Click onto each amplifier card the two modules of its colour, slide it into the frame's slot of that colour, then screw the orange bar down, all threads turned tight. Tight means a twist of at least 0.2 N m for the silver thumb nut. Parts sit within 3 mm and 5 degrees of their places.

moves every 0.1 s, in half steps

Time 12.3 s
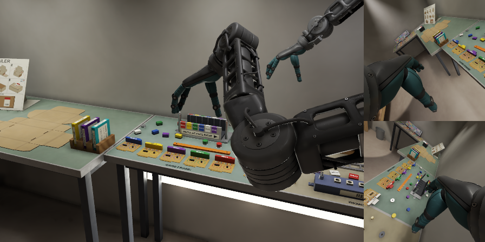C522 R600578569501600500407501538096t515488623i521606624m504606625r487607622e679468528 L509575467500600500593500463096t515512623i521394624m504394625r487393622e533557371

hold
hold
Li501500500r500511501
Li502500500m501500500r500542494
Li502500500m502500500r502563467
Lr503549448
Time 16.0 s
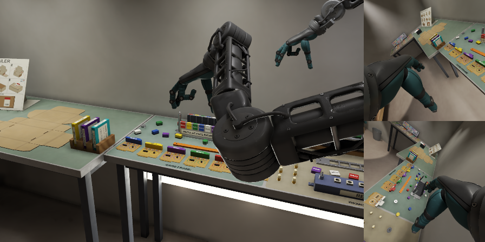C522 R606563560501600500410501543096t515488623i524605624m506606625r490541566e691463513 L507576476500600500591500458096t515512623i523394624m506394625r490459566e526557378

B526501469
B530502464
B534503460
B539505456
B543507452
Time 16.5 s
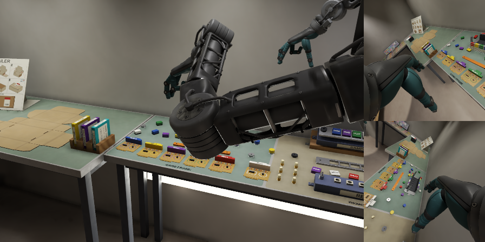C522 R610563569500600500416501555096t515488623i524605624m506606625r490541566e688463511 L500576499500600500584500446096t515512623i523394624m506394625r490459566e508557398

B548509448
B551511444
B555514441
B558517438
B561521436
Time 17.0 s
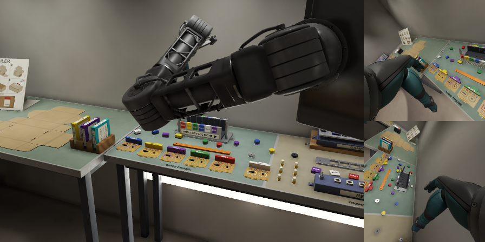C522 R614563578500600500429500570096t515488623i524605624m506606625r490541566e679463506 L492576532500600500572500430096t515512623i523394624m506394625r490459566e480557431

B564525433
B566530431
B566534429
B566538428
B566542427
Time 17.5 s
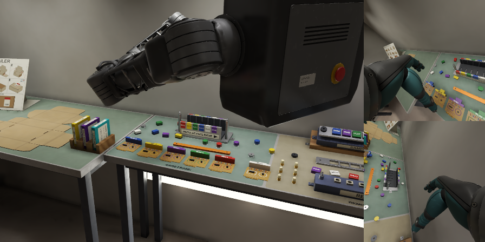C522 R614563582500600500448500586096t515488623i524605624m506606625r490541566e661463497 L485576567500600499552499415096t515512623i523394624m506394625r490459566e450557472

B566547426
B564551426
B561554426
B557556426
B554558426
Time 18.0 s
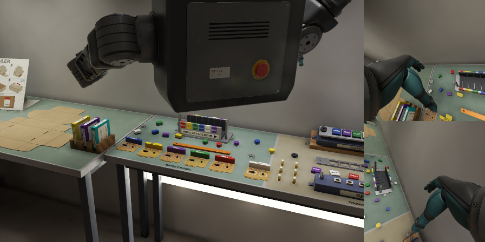C522 R609563579500600500472500596096t515488623i524605624m506606625r490541566e633463485 L480575597500600499529499404096t515512623i523394624m506394625r490459566e422557515

B550560427
B545561429
B540561430
B536561432
B531559434
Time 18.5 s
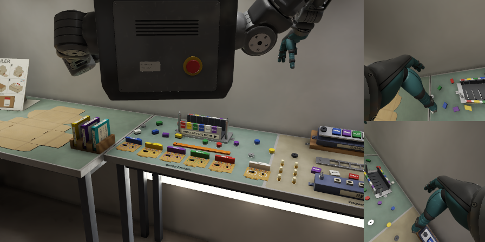C522 R600563567500600500497500600096t515488623i524605624m506606625r490541566e601463471 L479575616500600499504499400096t515512623i523394624m506394625r490459566e404557552

B527557437
B523555440
B519552443
B515548447
B512544450
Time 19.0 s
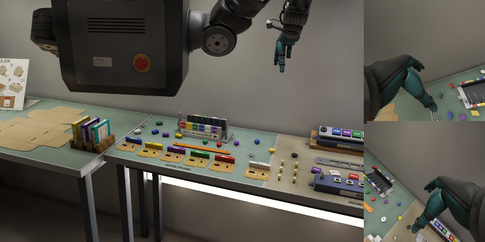C522 R590563553500600500517500599096t515488623i524605624m506606625r490541566e570463459 L481575625500600500484499401096t515512623i523394624m506394625r490459566e395557579

B510541454
B508537457
B505533462
B503528466
B503524471
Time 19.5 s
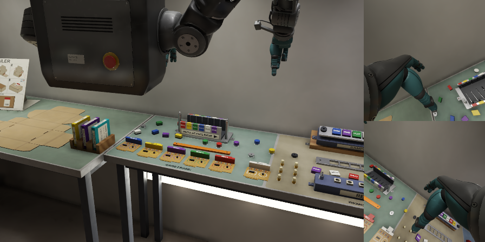C522 R581564540500600499530501595096t515488623i524605624m506606625r490541566e548463450 L484576627500600499471499404096t515512623i523394624m506394625r490459566e392557594

B502520476
B501516481
B500511486
B500507490
hold
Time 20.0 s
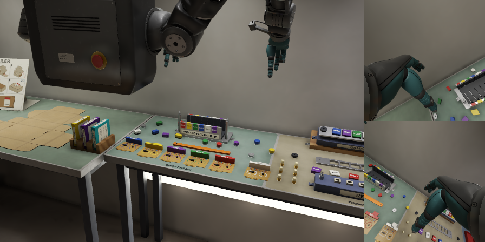C522 R578563535500600499535501594096t515488623i524605624m506606625r490541566e538463447 L486575627500600500465500406096t515512623i523394624m506394625r490459566e391557600

hold
hold
hold
hold
R491508505522492494500e507526465
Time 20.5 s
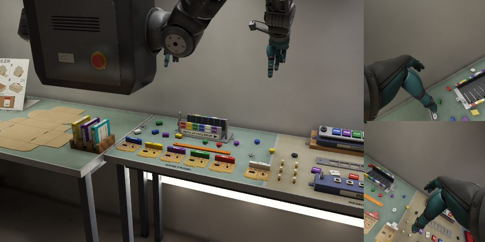C522 R578563535500600500535500594096t515488623i524605624m506606625r490541566e538463446 L486575627500600500465500406096t515512623i523394624m506394625r490459566e391557601

R490512511542484484500e516560430
R514504503542486469500
R551490492531496458500e500536458
R576482482517506452500e491506485
R579482473509510450500
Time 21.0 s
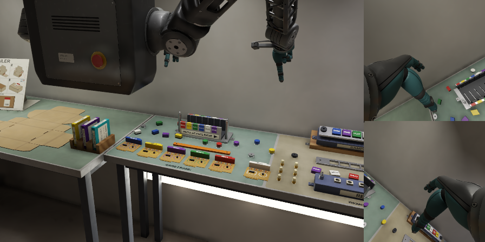C522 R589562535530591527523465591096t515488623i524605624m506606625r490541566e539473434 L486575627500600500465500406096t515512623i523394624m506394625r490459566e391557601

R578484462501514448500e488480515
R575484454495516447500e492478517
R572486449490518450500e494484513
R569486444484518451500e499494505
R562486441479520454500e498498501
